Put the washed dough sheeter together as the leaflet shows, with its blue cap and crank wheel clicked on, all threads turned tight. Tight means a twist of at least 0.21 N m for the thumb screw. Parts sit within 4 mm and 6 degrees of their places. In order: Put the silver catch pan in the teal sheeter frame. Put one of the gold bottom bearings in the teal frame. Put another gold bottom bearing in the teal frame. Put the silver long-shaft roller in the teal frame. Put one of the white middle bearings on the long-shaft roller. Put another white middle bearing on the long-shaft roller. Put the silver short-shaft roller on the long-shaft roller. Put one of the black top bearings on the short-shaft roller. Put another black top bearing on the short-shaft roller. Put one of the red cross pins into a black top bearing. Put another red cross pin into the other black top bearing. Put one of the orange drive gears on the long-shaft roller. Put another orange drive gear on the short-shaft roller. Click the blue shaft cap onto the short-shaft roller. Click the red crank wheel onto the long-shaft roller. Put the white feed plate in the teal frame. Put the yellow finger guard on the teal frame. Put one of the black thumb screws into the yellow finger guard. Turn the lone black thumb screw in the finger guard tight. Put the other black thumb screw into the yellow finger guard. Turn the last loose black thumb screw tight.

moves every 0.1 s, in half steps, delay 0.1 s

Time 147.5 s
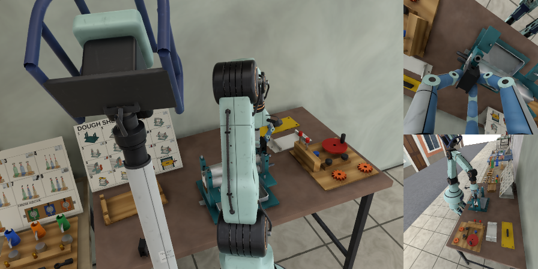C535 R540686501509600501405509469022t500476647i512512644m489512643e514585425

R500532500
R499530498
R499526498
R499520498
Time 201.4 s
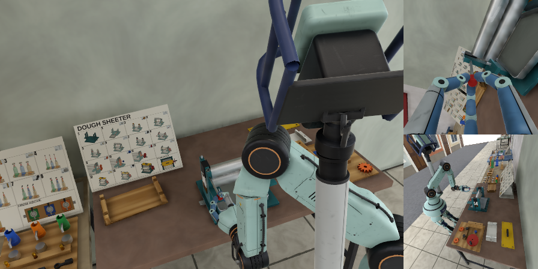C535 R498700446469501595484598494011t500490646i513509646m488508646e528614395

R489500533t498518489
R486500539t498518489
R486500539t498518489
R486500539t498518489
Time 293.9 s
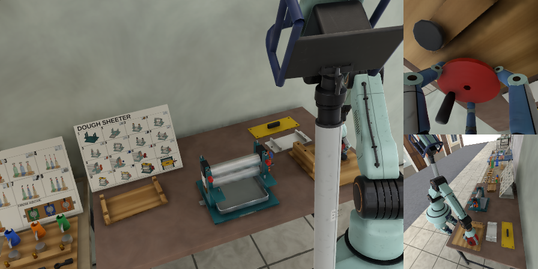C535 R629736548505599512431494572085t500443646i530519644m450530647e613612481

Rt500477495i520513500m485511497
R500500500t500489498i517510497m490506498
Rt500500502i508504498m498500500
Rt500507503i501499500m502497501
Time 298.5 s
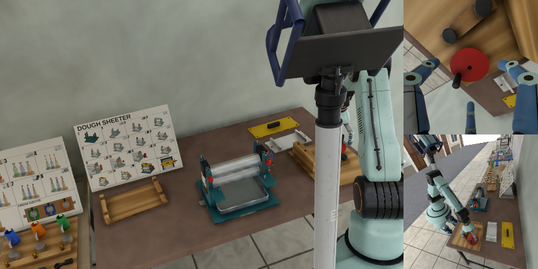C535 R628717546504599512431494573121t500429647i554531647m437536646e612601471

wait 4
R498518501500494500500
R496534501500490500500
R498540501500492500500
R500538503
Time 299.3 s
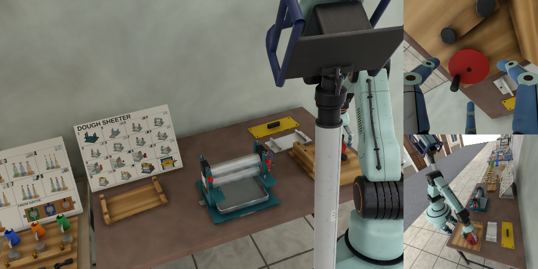C535 R628720546504599512429494571121t500429647i554531647m437536646e612603473

R501538504
R501536504
R502536503
R502534503
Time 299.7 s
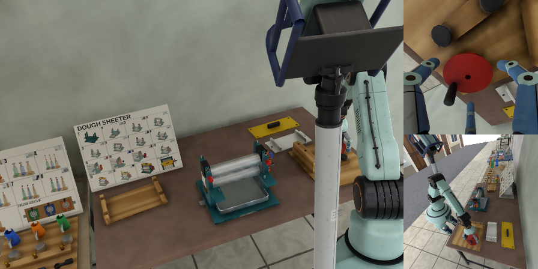C535 R628729547504599512428494569121t500429647i554531647m437536646e613607477

R501528504
R500520503
R501510502
hold
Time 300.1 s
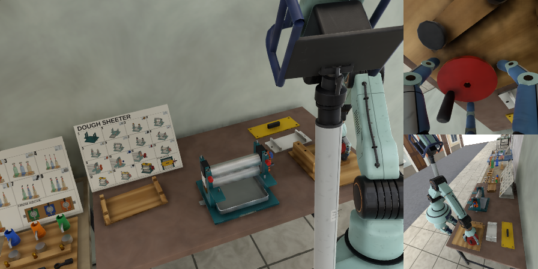C535 R628735548504599512428494569121t500429647i554531647m437536646e613611480

hold
hold
Rt500506500i495497500m505497500
hold
Ri495497500m505497500
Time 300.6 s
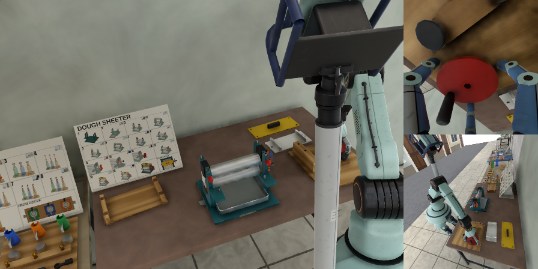C535 R629736548504599512428494569121t500429647i554531647m437536646e613611480

Rt500503500i495497500m506497500
Rt500503500i495497500m506497500
Rt500503500i495497500m506497500
Rt500504500i496497500m505497500
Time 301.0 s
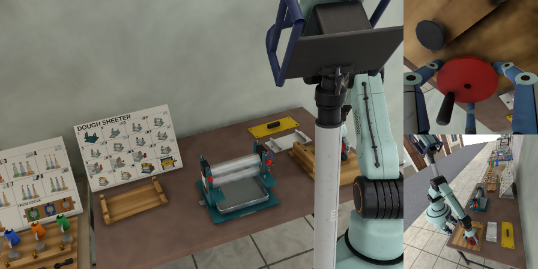C535 R629735548504599512428494569104t500436647i546527646m446531646e613611480

Rt500505500i496497500m501499501
Rt500505500i501500500
Rt500506500i492496499m510494500
Rt500520499i474486494m529483497
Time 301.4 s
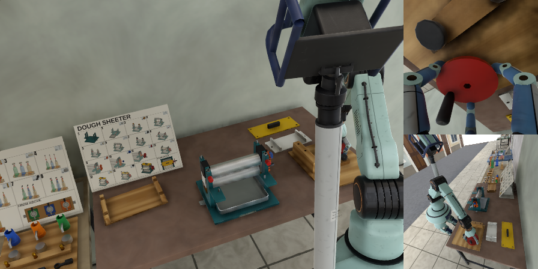C535 R628736548504599512428494569099t500440647i544525646m447531647e613611480

Rt500534495i459477485m545474488
Rt500539492i460476482m549471484
Rt500538492i471482487m545468483
Rt500538492i474484490m544467483
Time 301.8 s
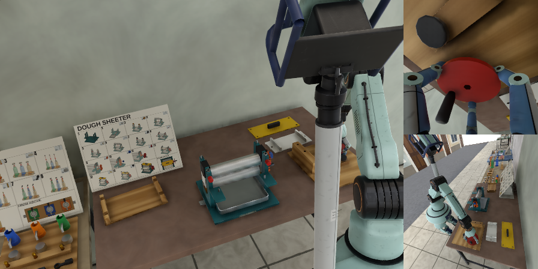C535 R629736548504599512428495569083t500443646i530518643m453532647e613611480

Rt500537493m544466483
Ri474484491m543465483
hold
Rm542463483
R500494500
hold
Ri475484491m540463484
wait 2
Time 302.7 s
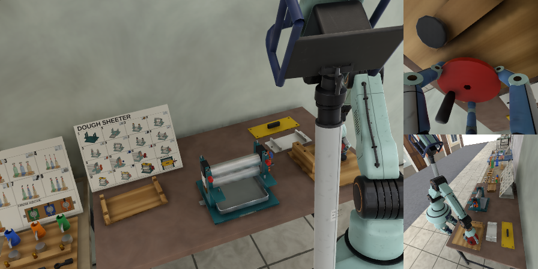C535 R629736548505599513428495569084t500443646i530519643m452530647e613611480

Rt500488500i514508501m495502501
Rt500482498i520511502m487509499
Rt500478496i520512501m484511497
R499498498t500484497i520512499m486510497
Rt500495500i511507498m494503500
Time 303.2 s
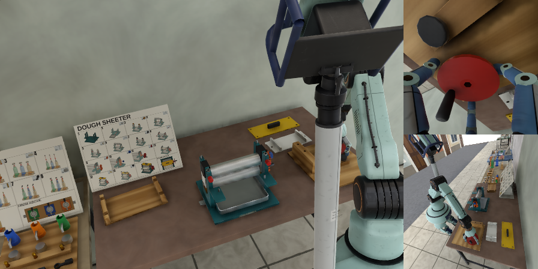C535 R629735548504599513428494569116t500426644i547528646m441537646e613611480

Rt500504502i503501499m500498501
Rt500508503i498498501m502496502
Rt500507502i497497502
hold
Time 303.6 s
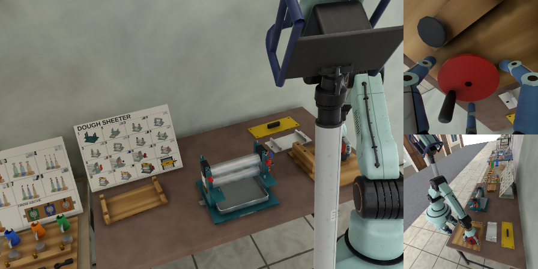C535 R628735548504599512428494569127t500425645i555533645m436538646e613611480

Rm501499500
hold
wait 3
R500502500
R502504499
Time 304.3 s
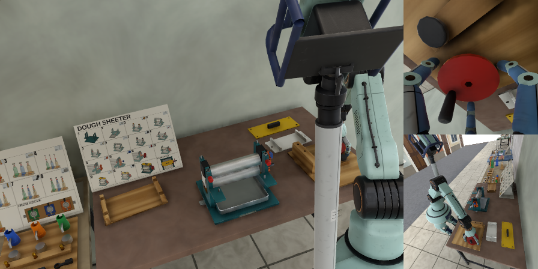C535 R628735548504599512428494569121t500429646i553531646m438537647e613611480

hold
hold
hold
R498476497
R497452495
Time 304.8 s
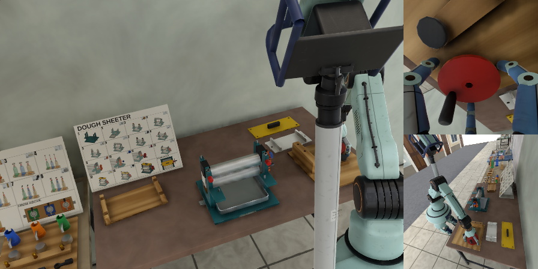C535 R629736548504599512428494569121t500429646i553531646m438537647e613611480

R498442494
R500444493
R498448494
R497456495
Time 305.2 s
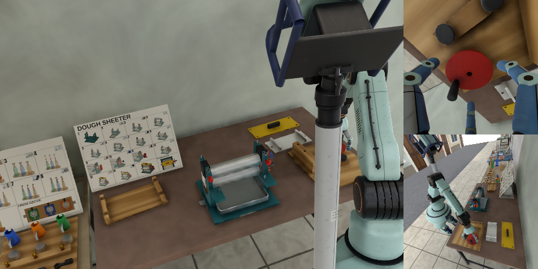C535 R628726546504599513428494569121t500429646i553531646m438537647e612605474

R498470497
R499484498
hold
R500498500
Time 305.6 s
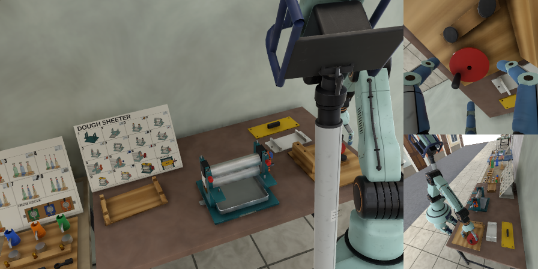C535 R628717545504599512428494569121t500429646i553531646m438537647e612601471

hold
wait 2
Rt500506500i497498500m496502500
hold
Rm496502500
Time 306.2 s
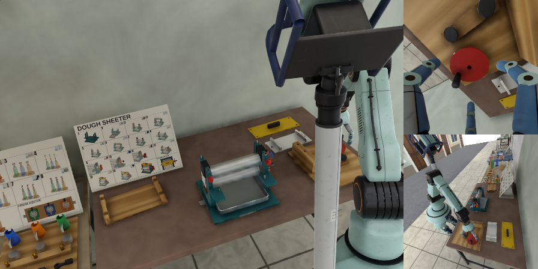C535 R628717545504599512428494569120t500432646i552530646m435538647e612601471

Rm496502500
hold
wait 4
R499508496493488500500
R500518493487478499500
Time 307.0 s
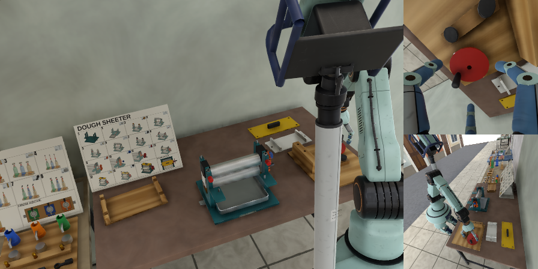C535 R628717545504599512427495568121t500435646i551530646m430541646e612601471

R500528497492484499500
R500536500
R501538502
R501538502
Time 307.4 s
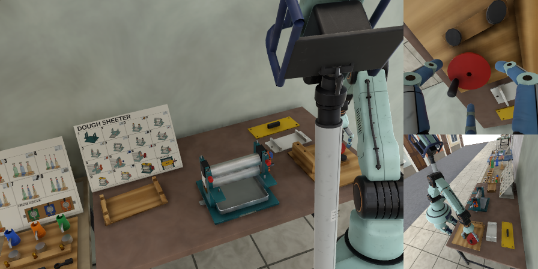C535 R628724544503600507421499561121t500435646i551530646m430541646e612605475

R501536502500500500500
R501534502
R501528502
R501522502500500500500
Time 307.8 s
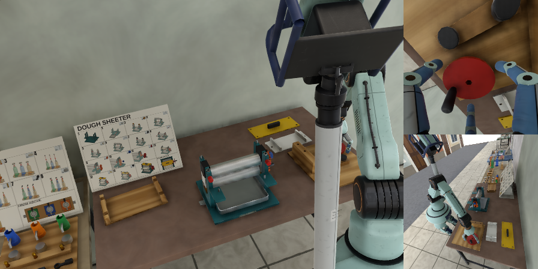C535 R628732545503600506421499561121t500435646i551530646m430541646e613609478

R501512502
hold
R500500500
hold
Rt500508500i491495500m504497500
Rt500511500i490494500
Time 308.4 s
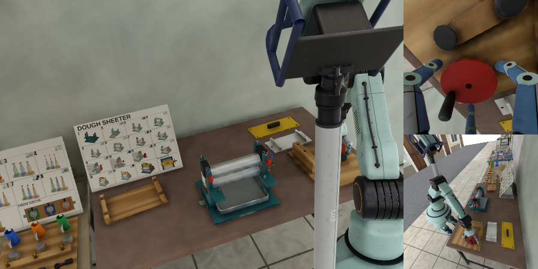C535 R628734545503600506421499561120t500435646i550529646m430540647e613611480

Rm505497500
Rt500505500m506497500
Ri495497500m505497500
Rt500505499i493496501
